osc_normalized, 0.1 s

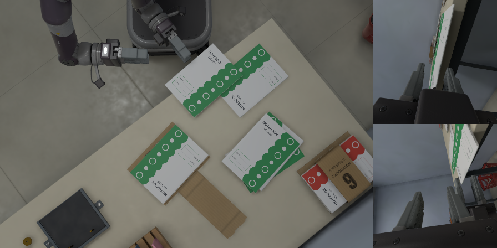R 467 -54 97, 7 100 0, 0 0 -100, 43. L 443 71 10, 80 60 1, 0 1 -100, 38. Base. Camera 812 63 1362, -11 0 -99, 2 100 0

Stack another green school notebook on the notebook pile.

[0.000, 0.000, 0.000, 0.000, 0.000, 0.000, 0.09, 0.000, 0.006, 0.001, 0.000, 0.000, 0.000, 0.19, 0.000, 0.000, 0.000]
